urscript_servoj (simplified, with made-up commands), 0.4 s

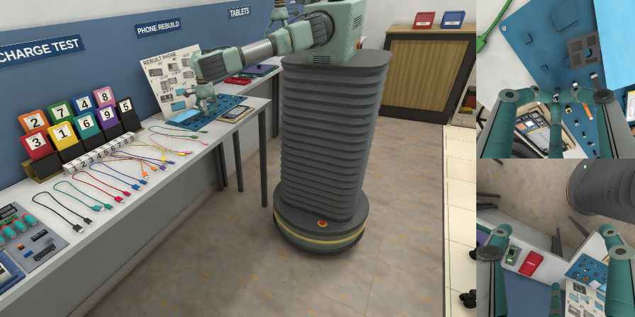R joints 103 53 -76 123 -119 133 114, 380 -246 1082, 0 0 -100, 0 100 0, 142, tips 0 -82 147, 71 41 147, -71 41 147. L joints 74 54 -86 99 -131 100 17, 491 319 833, 0 0 -100, 100 5 0, 10, tips 0 13 132, 11 -6 133, -12 -6 132. Torso joints 349. Base. Camera -298 1200 1310, 49 -68 -54, -84 -54 -8
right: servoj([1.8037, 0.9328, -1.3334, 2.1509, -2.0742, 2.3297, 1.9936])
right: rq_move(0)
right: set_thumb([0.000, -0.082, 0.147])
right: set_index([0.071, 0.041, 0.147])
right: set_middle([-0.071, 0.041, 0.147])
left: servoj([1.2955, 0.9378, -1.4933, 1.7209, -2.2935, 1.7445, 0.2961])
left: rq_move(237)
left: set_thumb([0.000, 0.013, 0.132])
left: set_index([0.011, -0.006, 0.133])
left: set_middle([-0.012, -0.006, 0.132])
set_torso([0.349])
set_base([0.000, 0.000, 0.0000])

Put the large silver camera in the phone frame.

right: servoj([1.8038, 0.9330, -1.3329, 2.1517, -2.0739, 2.3298, 1.9942])
left: servoj([1.2826, 0.9654, -1.4939, 1.8340, -2.3143, 1.7542, 0.3597])
left: rq_move(255)
left: set_thumb([0.000, 0.012, 0.131])
left: set_index([0.007, -0.005, 0.130])
left: set_middle([-0.008, -0.005, 0.130])
set_base([0.000, 0.000, -0.0005])
